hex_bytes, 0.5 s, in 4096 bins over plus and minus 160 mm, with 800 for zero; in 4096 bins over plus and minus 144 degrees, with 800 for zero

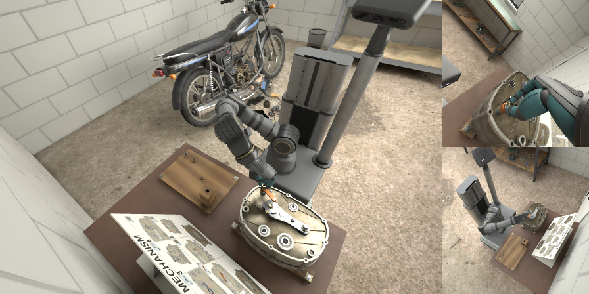R 101 549 347, 4 100 -3, 81 -5 -59, 2, tips 12 29 104, 13 49 105, 5 38 53. Base. Camera 695, -4 73 68, 100 6 0

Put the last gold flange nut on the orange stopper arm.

7F58078007FD7D4B13FFF800800800800800800800800800800800800
